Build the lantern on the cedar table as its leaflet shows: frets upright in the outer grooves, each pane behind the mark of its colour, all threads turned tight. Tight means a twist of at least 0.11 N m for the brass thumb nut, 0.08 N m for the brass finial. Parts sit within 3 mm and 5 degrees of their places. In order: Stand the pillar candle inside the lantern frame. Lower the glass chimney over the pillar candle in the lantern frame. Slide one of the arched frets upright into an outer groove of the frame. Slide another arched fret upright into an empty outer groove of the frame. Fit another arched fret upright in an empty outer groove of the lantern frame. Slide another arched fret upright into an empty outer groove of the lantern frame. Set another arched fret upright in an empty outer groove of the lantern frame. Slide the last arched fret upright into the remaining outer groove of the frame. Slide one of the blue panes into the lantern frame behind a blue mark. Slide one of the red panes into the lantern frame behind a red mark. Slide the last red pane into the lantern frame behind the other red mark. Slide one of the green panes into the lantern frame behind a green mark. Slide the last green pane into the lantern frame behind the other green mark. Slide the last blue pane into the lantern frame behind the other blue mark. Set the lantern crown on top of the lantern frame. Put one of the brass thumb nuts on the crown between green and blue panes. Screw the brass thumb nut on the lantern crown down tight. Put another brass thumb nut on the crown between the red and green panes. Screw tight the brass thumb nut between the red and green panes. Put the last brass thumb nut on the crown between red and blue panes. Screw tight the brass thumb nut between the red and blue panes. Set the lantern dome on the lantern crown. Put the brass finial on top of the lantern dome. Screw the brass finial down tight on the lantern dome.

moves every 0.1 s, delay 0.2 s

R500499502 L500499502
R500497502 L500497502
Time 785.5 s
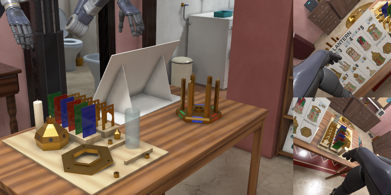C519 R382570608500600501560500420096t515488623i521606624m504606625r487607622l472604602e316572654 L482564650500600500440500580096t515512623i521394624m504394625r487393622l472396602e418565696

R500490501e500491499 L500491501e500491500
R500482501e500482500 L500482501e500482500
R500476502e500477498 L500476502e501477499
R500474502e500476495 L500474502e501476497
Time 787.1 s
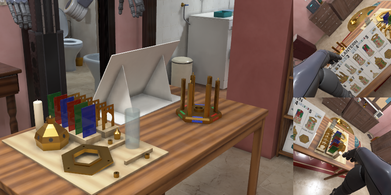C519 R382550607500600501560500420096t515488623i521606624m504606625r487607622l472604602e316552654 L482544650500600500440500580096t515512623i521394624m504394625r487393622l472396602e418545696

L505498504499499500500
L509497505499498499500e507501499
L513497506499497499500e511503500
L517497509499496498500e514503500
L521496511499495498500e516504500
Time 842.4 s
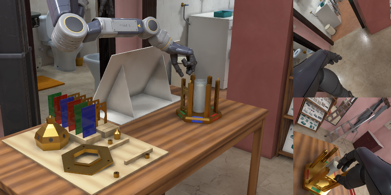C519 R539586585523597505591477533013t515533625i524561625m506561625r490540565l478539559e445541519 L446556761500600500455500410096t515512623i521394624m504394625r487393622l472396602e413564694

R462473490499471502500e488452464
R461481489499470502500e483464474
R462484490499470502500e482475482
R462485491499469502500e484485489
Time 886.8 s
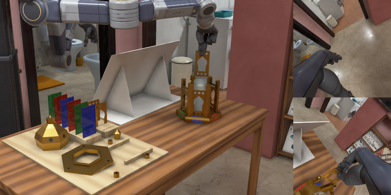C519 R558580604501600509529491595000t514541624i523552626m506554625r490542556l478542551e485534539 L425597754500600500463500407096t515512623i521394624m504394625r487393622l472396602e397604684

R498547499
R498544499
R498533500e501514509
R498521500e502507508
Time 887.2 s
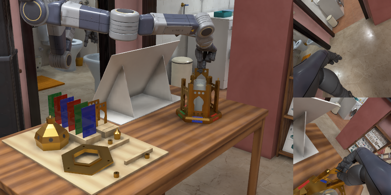C519 R558600604501600509529491595000t514541624i524552626m505554625r490543556l478542551e484546541 L425597754500600500463500407096t515512623i521394624m504394625r487393622l472396602e397604684

R498509499e502504505
Re501503503
hold
hold
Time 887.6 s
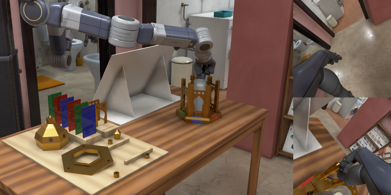C519 R558608604501600509529491595000t514541624i525551626m505554625r490543556l478542551e484548542 L425597754500600500463500407096t515512623i521394624m504394625r487393622l472396602e397604684

Rt502512496i498494498m500496499
Rt501504498i499498499m500499499
Rt500499500i500501500m500501500
Rt500498500i500502500m500502500
Rt500497500i500503500m500503500
Rt500496500i500504500m500504500
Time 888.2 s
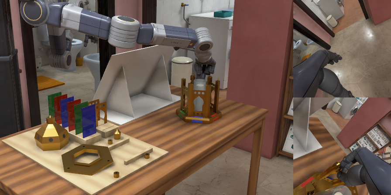C519 R558608604501600509529491595000t514539624i525553626m505555625r490543556l478542551e484548542 L425597754500600500463500407096t515512623i521394624m504394625r487393622l472396602e397604684

Rt500494500i500507500m500505500r500498503l500499504
Rt501495500r500499503l500499503
Ri499504500m501502500r500498507l501498506
Rr500500504l500500503
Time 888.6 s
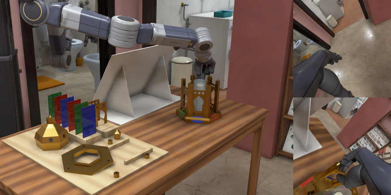C519 R558608604501600509529491595011t514534624i525560626m505560625r490542558l478541553e484548542 L425597754500600500463500407096t515512623i521394624m504394625r487393622l472396602e397604684

Rr500499503l500500503
R499499500r500500502l500500502
R499497501
R499489501r500500502
R499478501r500500502l500500501
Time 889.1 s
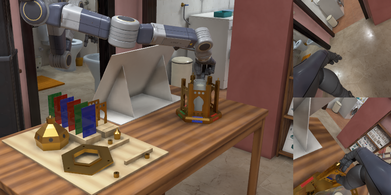C519 R558608604501600509529491595013t515533624i524561626m506561625r490541563l478540558e484547542 L425597754500600500463500407096t515512623i521394624m504394625r487393622l472396602e397604684

R499467500
R499461499r500499501
R499465499e502481498
R498475500l501499501e503484500
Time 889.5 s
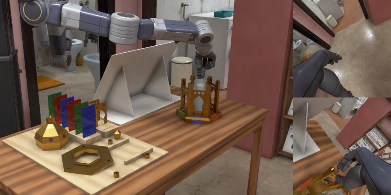C519 R558597605501600509529491595013t515533624i524561626m506561625r490541565l478540559e484542540 L425597754500600500463500407096t515512623i521394624m504394625r487393622l472396602e397604684

R499488500
R499496499
hold
hold
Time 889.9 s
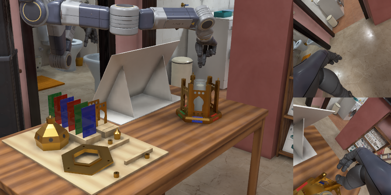C519 R558588605501600509529491595013t515533624i524561626m506561625r490540566l479539560e485537539 L425597754500600500463500407096t515512623i521394624m504394625r487393622l472396602e397605685

hold
B500503497
B502509493
B503516488
B504522484
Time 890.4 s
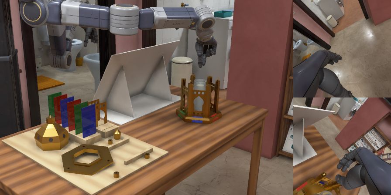C519 R558588604501600509529491595013t515533624i524561626m506561625r490540566l479539560e484537540 L426596754500600500462500407096t515512623i521394624m504394625r487393622l472396602e398605686

B506529479
B507535475
B508540470
B510544466
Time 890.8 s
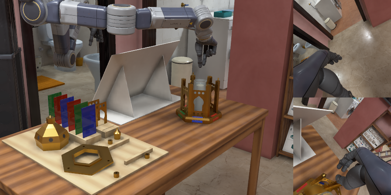C519 R558588606501600509534491594013t515533624i524561626m506561625r490540566l479539560e480537546 L434596762500600500457500410096t515512623i521394624m504394625r487393622l472396602e403605698

B511549463
B512554460
B513558457
B514561454
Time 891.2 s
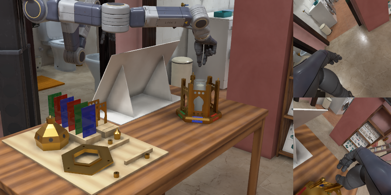C519 R558588608502600509544491589013t515533624i524561626m506561625r490540566l479539560e475537558 L452596777500600500448500415096t515512623i521394624m504394625r487393622l472396602e415605717

B514563452
B515565451
B516566450
B516567449
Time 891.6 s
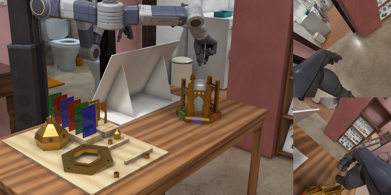C519 R559588611503600509556491582013t515533624i524561626m506561625r490540566l479539560e469537573 L478597793500600500437500423096t515512623i521394624m504394625r487393622l472396602e433605739

B515568449
B515568449
B516566450
B515564451
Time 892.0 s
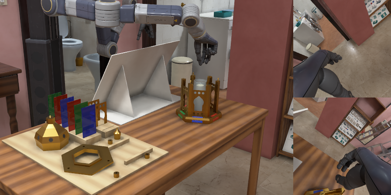C519 R561588615505600508568491573013t515533624i524561626m506561625r490540566l479539560e466537591 L509597807500600500425500433096t515512623i521394624m504394625r487393622l472396602e456605760

B514562453
B513560455
B513556458
B512552461
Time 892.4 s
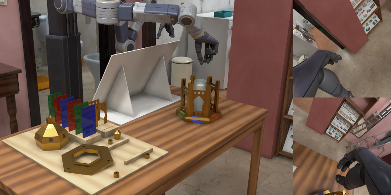C519 R563588617506600507578491562013t515533624i524561626m506561625r490540566l479539560e466537607 L539597815500600500416500445096t515512623i521394624m504394625r487393622l472396602e480605777

B510548464
B509543468
B508537472
B507531476
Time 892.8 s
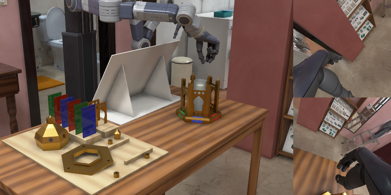C519 R565588619506600506585491552013t515533624i524561626m506561625r490540566l479539560e467537620 L565597819500600500411500455096t515512623i521394624m504394625r487393622l472396602e500605787

B505526480
B504520485
B502513491
B501506496
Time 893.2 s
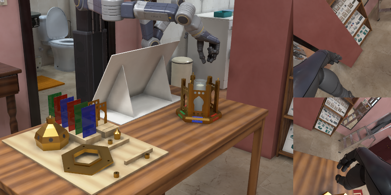C519 R566588620507600506588491546013t515533624i524561626m506561625r490540566l479539560e468537626 L579597819500600500408500461096t515512623i521394624m504394625r487393622l472396602e511605791

hold
R497499499500500500500
hold
hold
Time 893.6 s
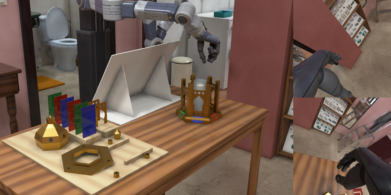C519 R566588620507600506589491545013t515533624i524561626m506561625r490540566l479539560e468537627 L582597819500600500407500463096t515512623i521394624m504394625r487393622l472396602e513605792

hold
hold
Re502510502
Re502516503
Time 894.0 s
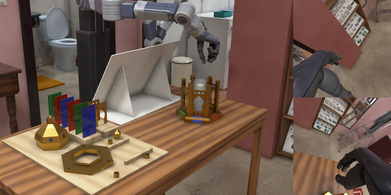C519 R566588620507600506589491545013t515533624i524561626m506561625r490540566l479539560e468537627 L582597819500600500407500463096t515512623i521394624m504394625r487393622l472396602e513605792

Re503516504
Re504513504
Re504511504
hold
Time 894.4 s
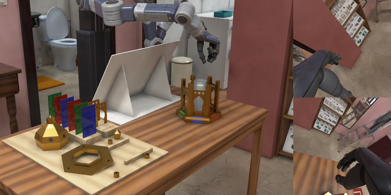C519 R566588620507600506589491545013t515533624i524561626m506561625r490540566l479539560e469544628 L582597819500600500407500463096t515512623i521394624m504394625r487393622l472396602e513605792

hold
R489493495500501500500
R479487488500503500500
R464487477500505500500
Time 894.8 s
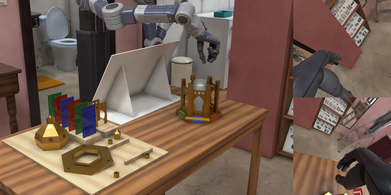C519 R566588620507600506589491545013t515533624i524561626m506561625r490540566l479539560e468545628 L582597819500600500407500463096t515512623i521394624m504394625r487393622l472396602e513605792

R451491470500506499500
R444493466500507499500e451503485
R444493466500507500500
R445492466500508500500
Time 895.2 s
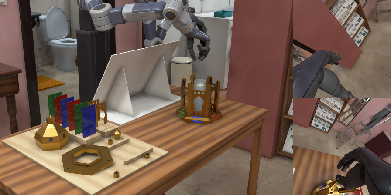C519 R549583609508600505592491538013t515533624i524561626m506561625r490540566l479539560e449546622 L582597819500600500407500463096t515512623i521394624m504394625r487393622l472396602e513605792

R446493466501510500500e458501497
R446493466500512500500e459499499
R445493466500514500500e457499503
R445493467500517500500
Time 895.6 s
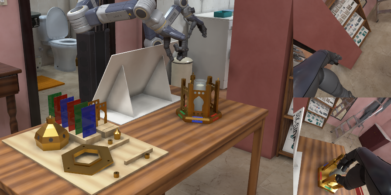C519 R526580594509600504596490525013t515533624i524561626m506561625r490540566l479539560e429547620 L582597819500600500407500463096t515512623i521394624m504394625r487393622l472396602e513605792

R445493467500519500500
R446494467500522500500e462500510
R446494467499524500500e463497511
R446494467499526500500e465497513
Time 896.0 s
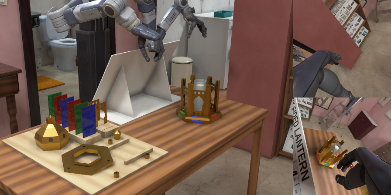C519 R502577579510599501599490498013t515533624i524561626m506561625r490540566l479539560e411548624 L582597819500600500407500463096t515512623i521394624m504394625r487393622l472396602e513605792

R446494467499528500500e469496513
R446495466499529500500e473496513
R447499468499528500500e476496513
R453516472499525500500e481502512
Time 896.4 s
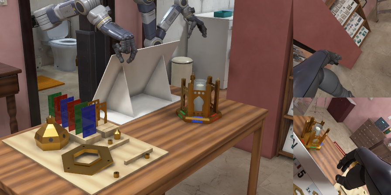C519 R478575563510599496591489459013t515533624i524561626m506561625r490540566l479539560e397546629 L582597819500600500407500463096t515512623i521394624m504394625r487393622l472396602e513605792

R462534477499520500500
R478549487499512500500
R492555496
R499547500500501500500e504523506
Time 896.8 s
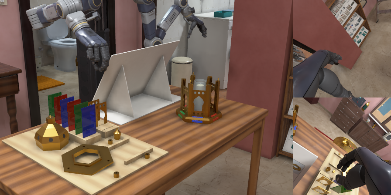C519 R460585551508599492572489431013t515533624i524561626m506561625r490540566l479539560e391552635 L582597819500600500407500463096t515512623i521394624m504394625r487393622l472396602e513605792

R500533501e503514504
R500516502
R500504502
hold
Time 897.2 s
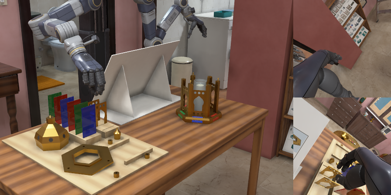C519 R459604551508599492570489430013t515533624i524561626m506561625r490540566l479539560e393559636 L582597819500600500407500463096t515512623i521394624m504394625r487393622l472396602e513605792

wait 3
R500499501
R501499501
hold
hold
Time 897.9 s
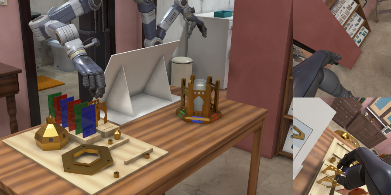C519 R459604551508599492570489430013t515533624i524561626m506561625r490540566l479539560e393559636 L582597819500600500407500463096t515512623i521394624m504394625r487393622l472396602e513605792

hold
R498507504500497500500
R497515505500494500500
R498518504
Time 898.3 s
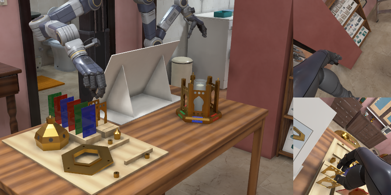C519 R459605551508599492571489431013t515533624i524561626m506561625r490540566l479539560e393560637 L582597819500600500407500463096t515512623i521394624m504394625r487393622l472396602e513605792

R500515502
R500509501
R500502501
hold
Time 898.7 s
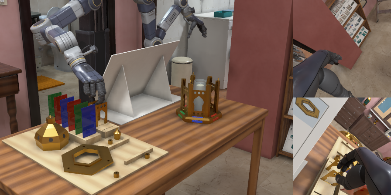C519 R459611552509599492574488433013t515532624i524561626m506560625r490540566l479539560e394563638 L582597819500600500407500463096t515512623i521394624m504394625r487393622l472396602e513605792

R500501501500499500500
Rm500502501
hold
hold
